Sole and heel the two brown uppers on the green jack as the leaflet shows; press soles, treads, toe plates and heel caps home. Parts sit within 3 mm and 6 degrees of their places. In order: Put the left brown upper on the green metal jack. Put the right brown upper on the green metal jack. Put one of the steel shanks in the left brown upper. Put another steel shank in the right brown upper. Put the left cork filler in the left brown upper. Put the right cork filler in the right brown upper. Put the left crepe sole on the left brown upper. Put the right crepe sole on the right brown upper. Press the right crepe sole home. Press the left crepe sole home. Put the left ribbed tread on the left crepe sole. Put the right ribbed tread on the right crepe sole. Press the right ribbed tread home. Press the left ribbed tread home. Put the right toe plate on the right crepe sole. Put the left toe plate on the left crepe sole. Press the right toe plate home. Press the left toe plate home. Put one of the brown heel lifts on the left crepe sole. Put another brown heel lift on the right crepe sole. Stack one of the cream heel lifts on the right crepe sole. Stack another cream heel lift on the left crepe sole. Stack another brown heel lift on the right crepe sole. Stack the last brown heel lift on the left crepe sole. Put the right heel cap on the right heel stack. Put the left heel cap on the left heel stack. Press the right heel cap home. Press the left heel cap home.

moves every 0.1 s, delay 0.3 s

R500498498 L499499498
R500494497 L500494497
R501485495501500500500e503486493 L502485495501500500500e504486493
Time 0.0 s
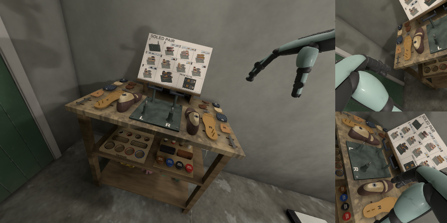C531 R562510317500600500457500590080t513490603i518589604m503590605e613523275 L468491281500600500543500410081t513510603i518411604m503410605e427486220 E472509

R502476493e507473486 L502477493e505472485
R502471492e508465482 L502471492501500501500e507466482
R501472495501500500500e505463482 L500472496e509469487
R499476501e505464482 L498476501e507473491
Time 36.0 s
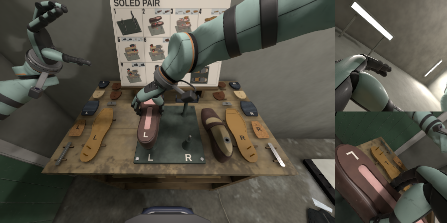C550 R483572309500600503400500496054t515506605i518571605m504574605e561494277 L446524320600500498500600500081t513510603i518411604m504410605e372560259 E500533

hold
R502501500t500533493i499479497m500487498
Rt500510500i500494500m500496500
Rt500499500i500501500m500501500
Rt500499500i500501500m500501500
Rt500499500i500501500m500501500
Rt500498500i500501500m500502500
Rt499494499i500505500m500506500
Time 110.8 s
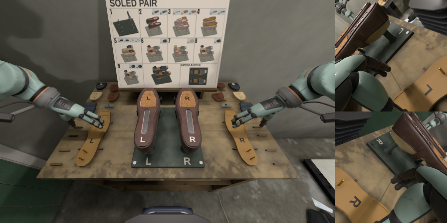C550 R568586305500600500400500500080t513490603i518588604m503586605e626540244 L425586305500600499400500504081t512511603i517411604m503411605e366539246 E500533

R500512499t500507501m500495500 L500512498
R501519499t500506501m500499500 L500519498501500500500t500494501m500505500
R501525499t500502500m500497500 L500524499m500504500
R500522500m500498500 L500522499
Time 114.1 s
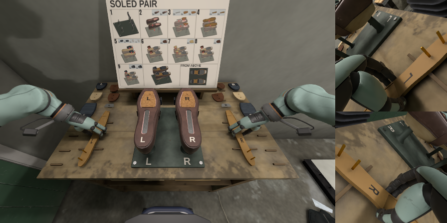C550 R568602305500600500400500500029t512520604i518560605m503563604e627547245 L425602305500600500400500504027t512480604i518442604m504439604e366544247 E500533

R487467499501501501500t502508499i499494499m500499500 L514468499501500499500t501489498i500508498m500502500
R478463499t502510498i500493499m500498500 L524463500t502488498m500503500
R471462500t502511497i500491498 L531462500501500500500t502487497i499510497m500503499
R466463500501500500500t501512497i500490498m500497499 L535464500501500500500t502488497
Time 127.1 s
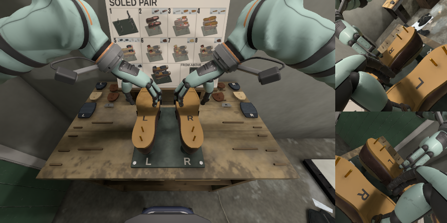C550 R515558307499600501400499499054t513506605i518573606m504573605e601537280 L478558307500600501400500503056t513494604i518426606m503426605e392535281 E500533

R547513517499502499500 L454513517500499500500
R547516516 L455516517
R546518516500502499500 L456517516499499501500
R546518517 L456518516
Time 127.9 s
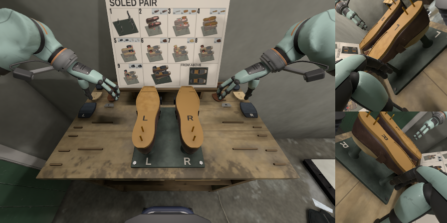C550 R555568322499600500400499504077t513495605i518584606m504584605e616542265 L440568323500600500400500500076t513506604i518417605m503416605e377541267 E500533

R544521517500502499500 L458521517500499501500
R543521517501502499500 L459521516
R540522515501502499500 L462521515
R535522513500502499500 L466520513
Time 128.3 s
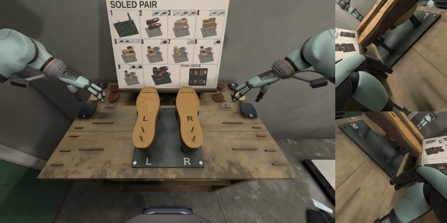C550 R575578330499600500400499507077t513495605i518584606m504584605e619546262 L421578331500600500400500499076t513506604i518417605m503416605e375544265 E500533

R525518509 L477518508500499501500
R514515505 L487515504
R506508501 L494508502
R501502500
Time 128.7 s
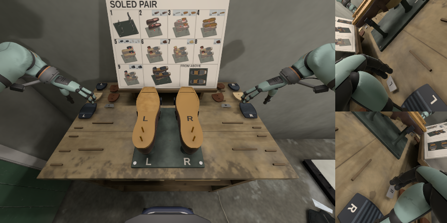C550 R592588336499600500400499510077t513495605i518584606m504584605e617551264 L404588337500600500400500498076t513506604i518417605m503416605e376549267 E500533

R499499499
hold
hold
hold
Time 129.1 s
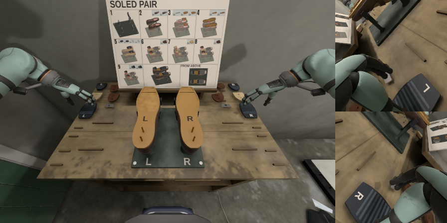C550 R594592337500600500400500510077t513495605i518584606m504584605e616553265 L402591338500600500400500498076t513506604i518417605m503416605e377551268 E500533

R499507500 L499507499501499499500
R498515500e497506504 L497516500
R498517500500501500500 L497519500500499500500
R499517500 L498518500500499500500
R500516499 L499515499
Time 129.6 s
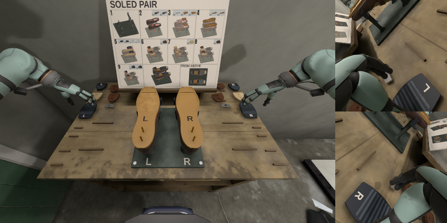C550 R594593337500600500400500510077t513495605i518584606m504584605e616554265 L402593338500600500400500497076t513506604i518417605m503416605e377552268 E500533

R500512498 L500513498
R499506498 L500507499
L500501499
hold
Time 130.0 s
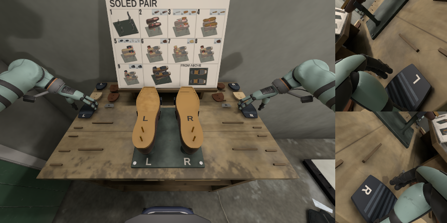C550 R594601338500600500401500511077t513495605i518584606m504584605e616556265 L401601339501600500400501496076t513506604i518417605m503416605e377556267 E500533

hold
Rt500505500i500498500m500495500 Lt500495500i499505500m500505500
hold
Rm500495500 Lt500495500i500505500m500505500
Rt500503500i500498499m500495500 Lt500495500i500505500m500505500
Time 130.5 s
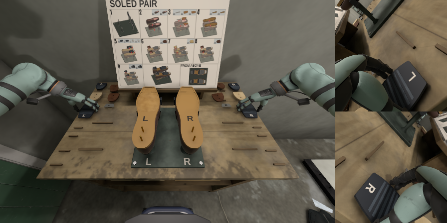C550 R594603337500600500401500510077t513495605i518584606m504584605e616557265 L401603339500600501400500496076t513506604i518417605m503416605e377557268 E500533

Rt500504500i500497500m500495500 Lt499500500i501500500m500505500
Rt500499500m500501500 Lt500499500i500501500m501500500
Ri500496500m500501500 Lt500493501i500504501m500501500
Lt501486501i499508501m500502500
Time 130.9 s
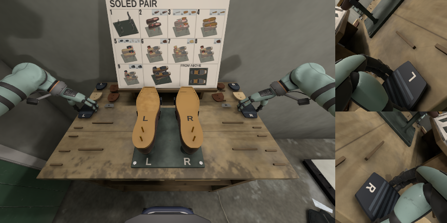C550 R594603337500600500401500510067t513499605i518581606m504579605e616557265 L401603339500600501400500496066t513501604i518422605m503422605e377557268 E500533

R500499499i500499500 Lt501483501i499510501m500505500
Rt500507501m500498500
Rt500513501i500497501m500496500 Li500510500
Rt500516501i500492501m500495500 Lt500486500
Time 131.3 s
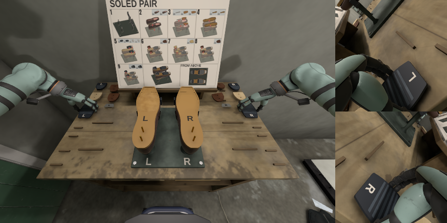C550 R594603337500600500401500510068t513497604i518578606m504579605e616557265 L401603339500600501400500496065t513500605i518422606m503422605e377557268 E500533

Rt500513501i500491501
Rt500512500
Rm500494499
hold
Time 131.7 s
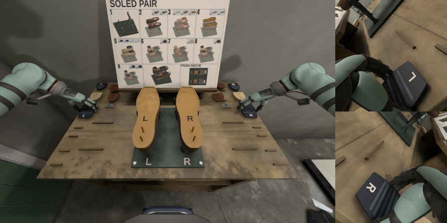C550 R594603338500600500401500510065t513501605i518579606m503579605e616558265 L401603339500600501400500496064t513500605i518423605m503422605e377557268 E500533

Rm500495500
R500494499 L500495499
R500487499 L500488499
R498480498 L503480498e501489503
R493475496 L507474496
R484470494 L516470494
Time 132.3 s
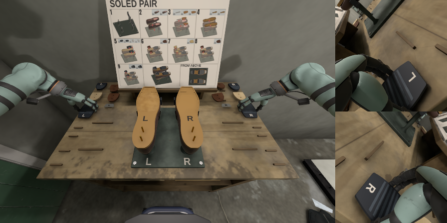C550 R594602338500600500401500511064t513501605i518578606m503578605e616557265 L401602339500600501400500496064t512500605i518423605m503423605e377557268 E500533

R473468491500499500500 L528468491
R464468489 L536468489
R460471488 L540471488500499499500
R457472488 L543472488
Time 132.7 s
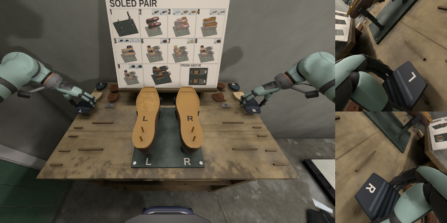C550 R590592337500600500401500510064t513501605i518578606m503578605e617553264 L405592338500600501400500496064t512500605i518423605m503423605e376551266 E500533

R457473487 L544473488
R457473487500499501500e493489509 L544473488
R456474487 L544473488t502485501
R455475487 L544474487
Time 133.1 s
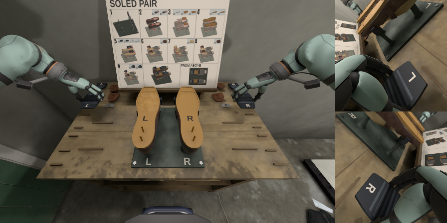C550 R573580332501600500400501510064t513501605i518578606m503578605e617548264 L422580333500600501400500495064t512500605i518423605m503423605e376546266 E500533

R455476488 L545476487
R454478488 L546478488500499500500e516490517
R453481488500499501500t502512501 L547481488e518490518
R453484487 L548485488e521493520
